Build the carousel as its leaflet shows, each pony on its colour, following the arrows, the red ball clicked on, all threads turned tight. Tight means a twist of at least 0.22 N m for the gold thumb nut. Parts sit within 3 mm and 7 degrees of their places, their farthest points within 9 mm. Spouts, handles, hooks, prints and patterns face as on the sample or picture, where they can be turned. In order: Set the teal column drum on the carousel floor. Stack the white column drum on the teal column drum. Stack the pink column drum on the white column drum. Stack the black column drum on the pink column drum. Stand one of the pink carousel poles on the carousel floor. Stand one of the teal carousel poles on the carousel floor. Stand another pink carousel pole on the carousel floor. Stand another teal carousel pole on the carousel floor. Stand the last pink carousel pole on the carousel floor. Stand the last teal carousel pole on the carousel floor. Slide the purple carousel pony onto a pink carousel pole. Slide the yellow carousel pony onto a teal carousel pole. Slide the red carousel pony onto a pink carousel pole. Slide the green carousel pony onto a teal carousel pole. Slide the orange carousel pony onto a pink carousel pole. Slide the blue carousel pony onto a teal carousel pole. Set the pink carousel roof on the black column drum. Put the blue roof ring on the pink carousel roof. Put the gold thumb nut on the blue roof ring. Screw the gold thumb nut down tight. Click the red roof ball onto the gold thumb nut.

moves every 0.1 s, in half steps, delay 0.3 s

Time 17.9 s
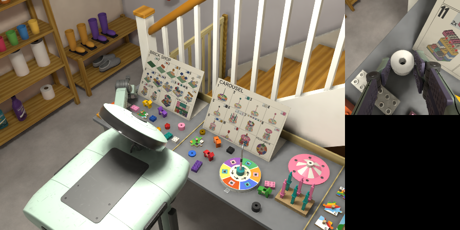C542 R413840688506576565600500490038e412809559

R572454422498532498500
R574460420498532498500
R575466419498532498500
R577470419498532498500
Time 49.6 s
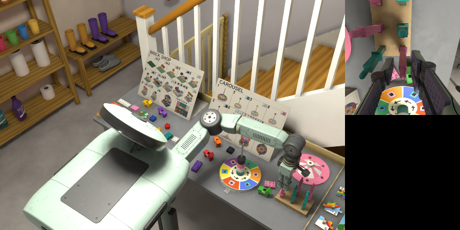C542 R600828497500600500435500424022e523774543

R500500500
R500500500500500500478
hold
hold
hold
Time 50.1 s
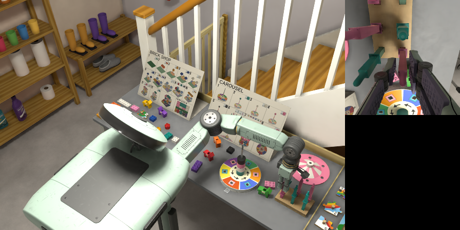C542 R600829497500600500435500424021e523775544

hold
hold
hold
hold
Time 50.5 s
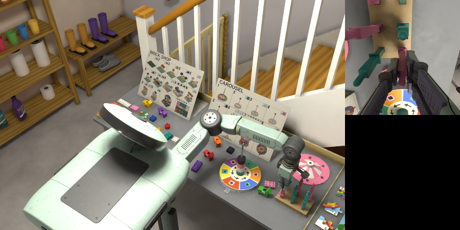C542 R600829497500600500435500424011e523775544

hold
hold
R500488500
R500472500
R496448503500494500500
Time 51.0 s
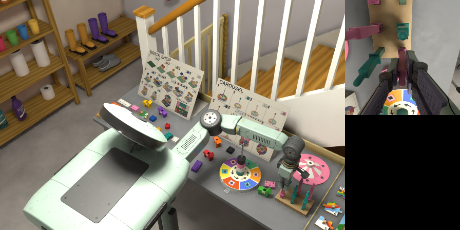C542 R600829497500600500435500424011e523775544

R492434510500488500500
R479432527500480500500
R466446546500474500500
R452466565500470500500e448500545
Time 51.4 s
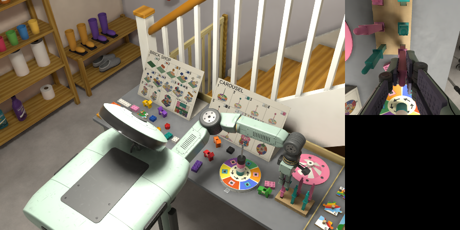C542 R599820498500600500439500421011e522770543

R441486579500468502500e438514557
R436508586500466502500
R436518586500464502500
R441530579500466502500
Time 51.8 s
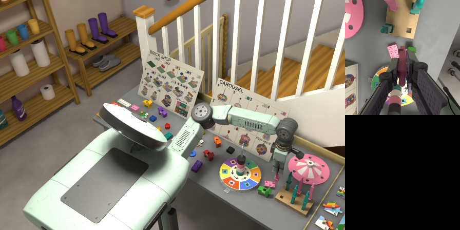C542 R590812511500600500456501410011e511768551

R449536570500470502500
R466536546500482500500
R484530522500492500500
R495518505
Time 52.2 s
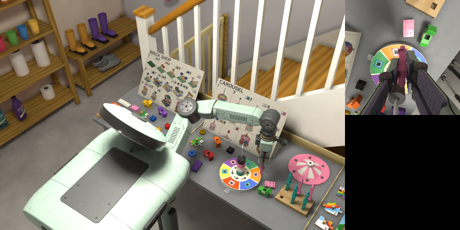C542 R578818527500600500479500402011e495770561

hold
hold
hold
R500508500
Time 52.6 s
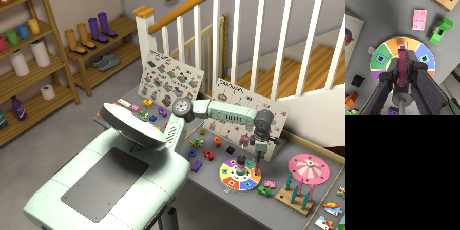C542 R575822530500600500482500402011e492772563

R500516500500498500500
R500526500
R500528500
R500528500
R500526500
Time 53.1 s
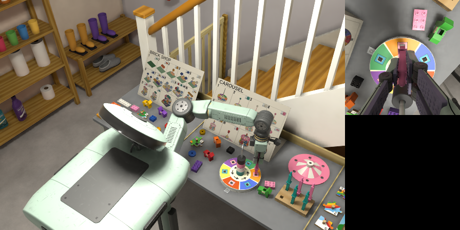C542 R575824530500600500483500401011e492773563

R500524500
R500522500
hold
R500514500500500500500
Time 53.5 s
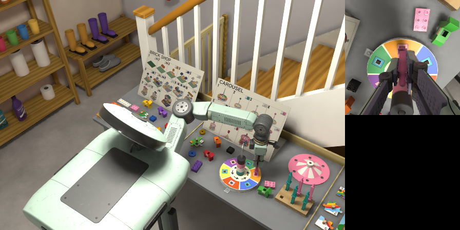C542 R575829530500600501483501401011e492775564

hold
hold
R500508502
R500502502500500500513
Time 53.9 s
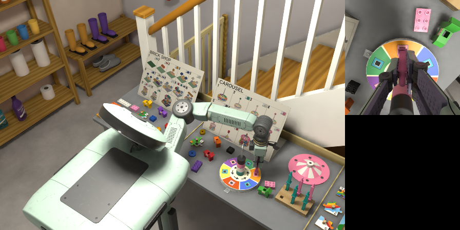C542 R576829530500600501483501401011e492775564

hold
R500498500
hold
R500498500
hold
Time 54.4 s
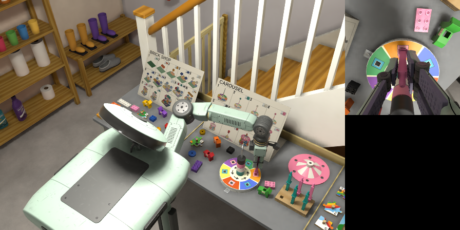C542 R576830530500600501483501401022e492775564

hold
R500490500
R500474500
R500450500
R500432498
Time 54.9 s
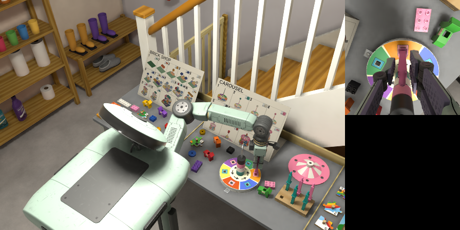C542 R576829530500600501483501401024e492774564

R505432495500504500500
R514440489500508500500
R536454476500518502500
R558464462500528502506
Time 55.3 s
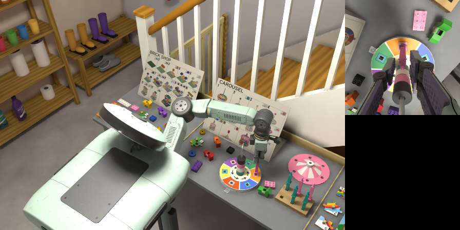C542 R576817530501600501482501402024e492769562

R572476451500534500500
R579484445500534500500
R580492443500536500500
R582498443500536500500
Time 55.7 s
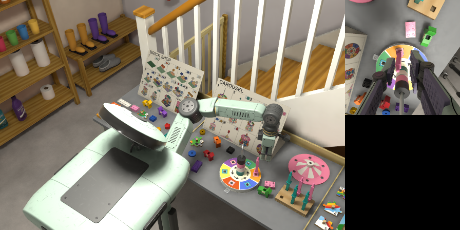C542 R586808523500600501465501406030e504767555

R574508450500534498500
R563518459500528498500
R542524473500518498500
R522524485500508498500
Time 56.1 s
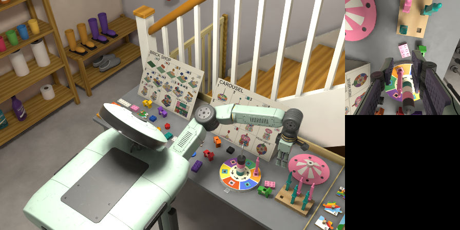C542 R602808511499600500443500418030e521769542

R507516496
hold
hold
hold
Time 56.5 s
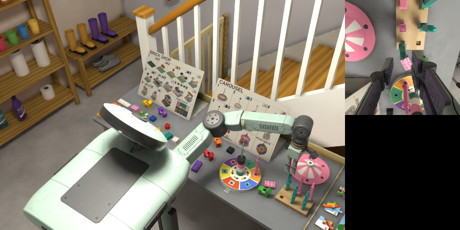C542 R608812507500600500436500423030e526772539

R498510500
R498522500500502500500
R498542500
R500556500
R500562500
